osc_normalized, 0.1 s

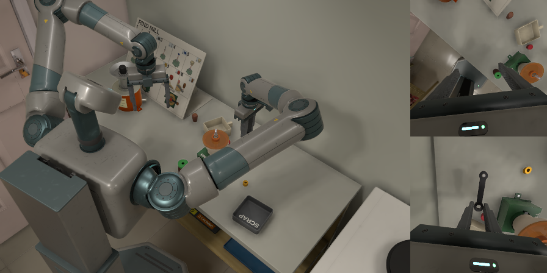R 630 -213 95, 1 1 -100, -98 22 -1, 27. L 423 97 269, 0 1 -100, 63 -77 0, 111. Base. Camera -386 -627 1217, 59 36 -72, 51 -86 0

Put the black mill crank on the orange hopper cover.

[-0.068, 0.035, 0.141, 0.000, -0.002, 0.008, 0.66, 0.000, 0.000, 0.000, 0.000, 0.000, 0.000, -0.74, 0.000, 0.000, 0.000]
